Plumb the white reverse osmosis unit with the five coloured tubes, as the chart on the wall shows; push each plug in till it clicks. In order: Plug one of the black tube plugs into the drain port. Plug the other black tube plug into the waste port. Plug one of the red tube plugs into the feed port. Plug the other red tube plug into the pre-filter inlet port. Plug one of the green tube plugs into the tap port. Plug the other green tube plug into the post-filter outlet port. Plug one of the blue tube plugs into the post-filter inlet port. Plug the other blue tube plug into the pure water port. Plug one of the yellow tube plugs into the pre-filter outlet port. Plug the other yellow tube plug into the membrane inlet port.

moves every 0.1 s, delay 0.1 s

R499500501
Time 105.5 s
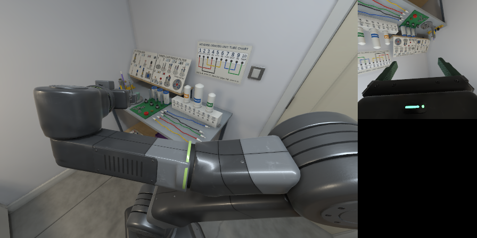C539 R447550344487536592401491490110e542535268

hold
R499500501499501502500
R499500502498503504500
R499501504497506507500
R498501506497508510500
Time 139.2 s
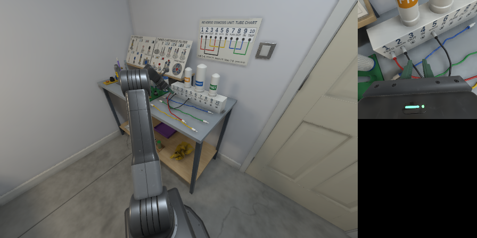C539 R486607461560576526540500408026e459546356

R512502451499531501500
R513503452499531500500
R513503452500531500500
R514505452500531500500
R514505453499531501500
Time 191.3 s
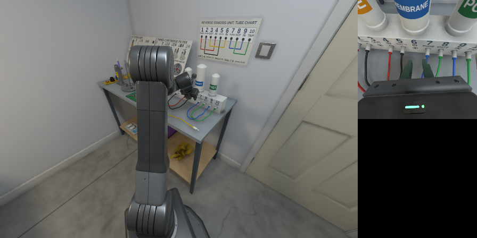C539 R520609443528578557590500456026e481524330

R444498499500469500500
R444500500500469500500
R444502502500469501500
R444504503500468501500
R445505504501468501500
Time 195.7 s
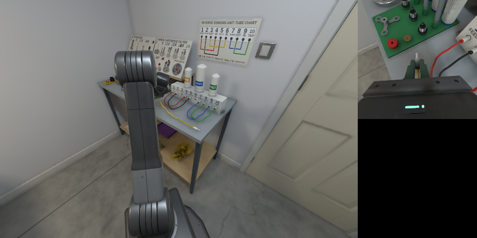C539 R459612456473577558591500542012e469528337

R543496524500524500500
R542497524500524499500
R539499523501524499500
R534500518501525499500
R527503508501526500500
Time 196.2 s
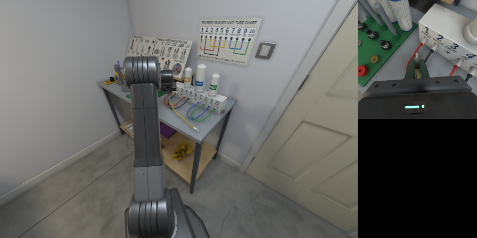C539 R481611469500577564600500499012e471533344

R522505499501527500500
R519506493500528499500
R518507492500527499500
R517508494501524500500
R516508497501521500500
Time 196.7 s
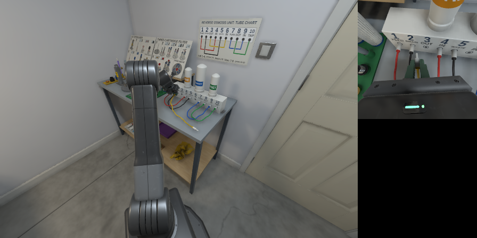C539 R492614468531576557588500452012e469537349

R514509501500514500500
R511508504500508500500
R507504502500504500500
R502500500
R500499499
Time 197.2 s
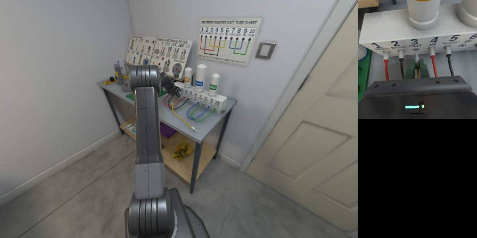C539 R498618469541576550577500437012e469542354

hold
hold
R502499502
R504500505
R505500507
R505499507
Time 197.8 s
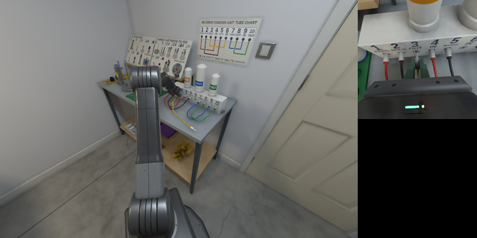C539 R499619472541576550577500437012e470544356

R506499506
R507499506
R507499508
R507499508
R507499507
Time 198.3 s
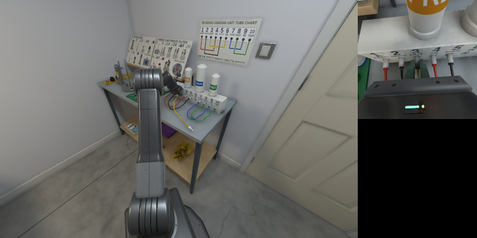C539 R502618475541577549577500436012e471546359

R506499506
hold
R504499504
R501499501
R499499497
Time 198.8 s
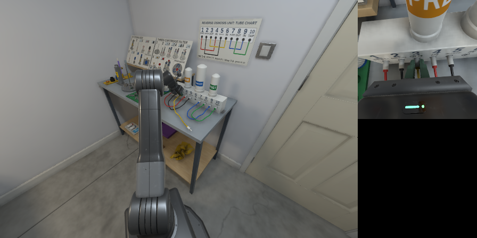C539 R502618475541577549577500437012e471547360

R498499497
R499499497
hold
hold
R499499497500500500514
R499499497
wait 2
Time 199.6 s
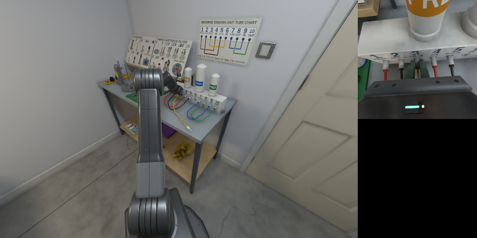C539 R502619475541576551578500437012e471546358

hold
hold
R498494495500501500500
R495485489500503500500
R493478477500508500500
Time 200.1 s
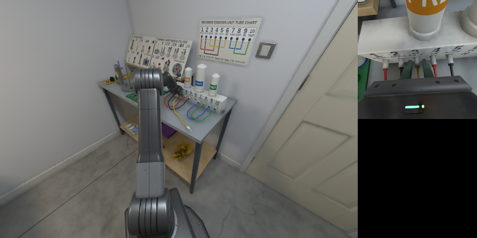C539 R502618474541576550577500436026e471545357

R494476463500516500500
R496480453500523500500
R500486449500527500500
R502493448499529500500
R504497449499531500500
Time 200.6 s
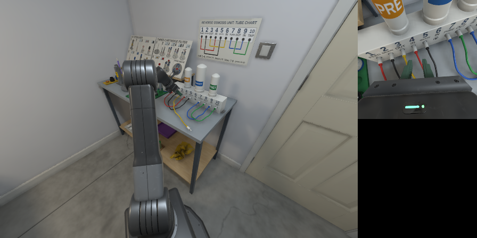C539 R500608455554576535554501416026e467536347

R505499450500531500500
R506501450500531500500
R507502450500532501500
R507503450499532501500
R508504451499532500500
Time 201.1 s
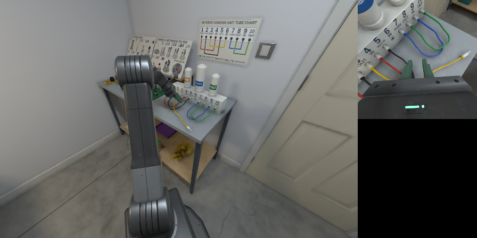C539 R502608429564577501500501400026e466532342

R508505451499532500500
R509506452500532501500
R509506453500532501500
R508506456500530500500
R506505461499526500500
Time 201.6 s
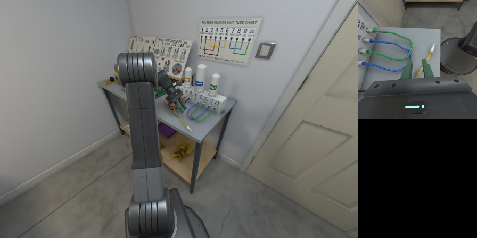C539 R507611403553578466446501416026e470530339

R505504468499520501500
R504503477500515501500
R503502486500509500500
R501500494500504500500
hold
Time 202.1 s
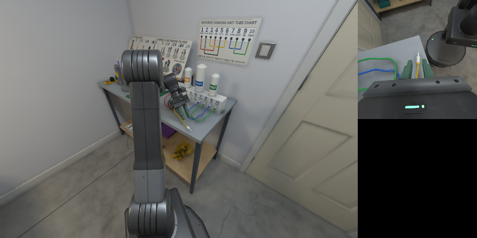C539 R510613389539578450421500439026e474528336

hold
hold
R502505497
R504511494
R505518491
R506521491
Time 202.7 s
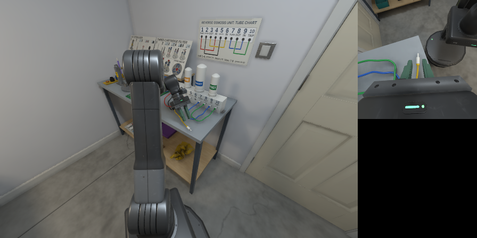C539 R511615388538578450420500439026e475528337

R505522492500501500500
R503519494
R502515496
R501510498
R500506499
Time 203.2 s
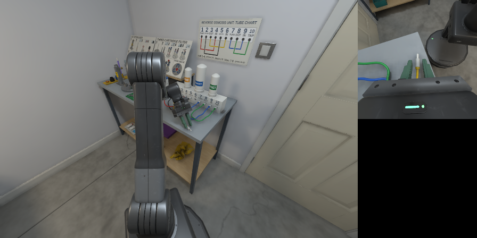C539 R513626385538578449420500440026e476530339

R500502499500500500474
R500500499
hold
hold
hold
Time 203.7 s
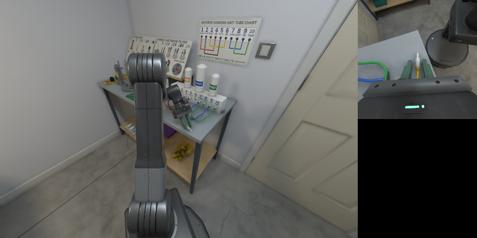C539 R513628385537577449420499440026e476530340

hold
R499497499501499500500
R499488500501495500500
R499477502500490500500
R498471509500481499500
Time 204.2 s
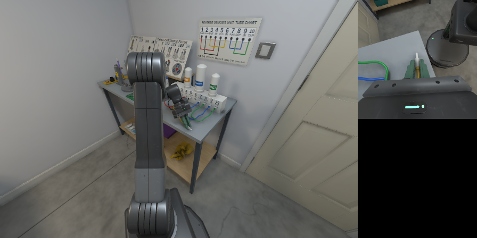C539 R513625385540578452423500436012e475528337

R497470517500473499500
R496475523500469500500
R496482526500467500500
R496488527500466500500
R495492529500466500500
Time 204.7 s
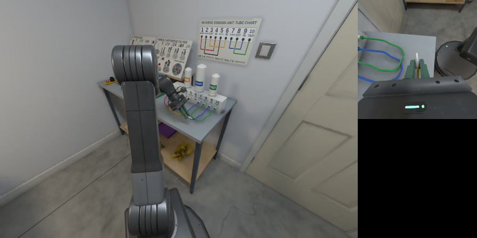C539 R511613395558578474459500409012e472524330

R496495530501467500500
R497497532501467500500
R499498533500466500500
R501499536500466500500
R505501539501468501500
